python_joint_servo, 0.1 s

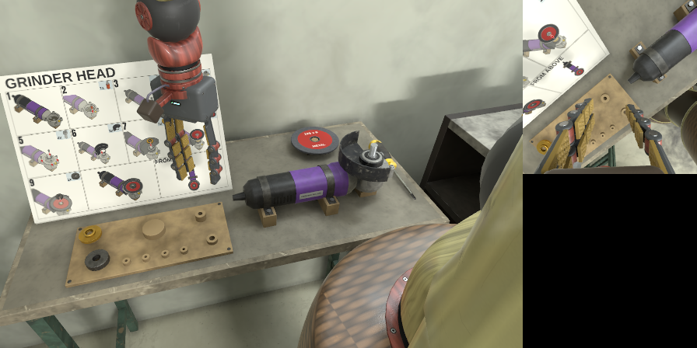R joints -21 8 38 102 -1 33 69, 481 173 939, 0 -1 -100, -73 -69 1, 52. Torso joints 262. Camera -31 256 1345, 71 -29 -64, -39 -92 -2
arm.servo_j([-0.373, 0.134, 0.657, 1.773, -0.025, 0.576, 1.207])
arm.gripper.move(0.052)
torso.move(0.262)

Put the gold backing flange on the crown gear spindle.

arm.servo_j([-0.484, 0.218, 0.634, 1.676, 0.006, 0.604, 1.109])
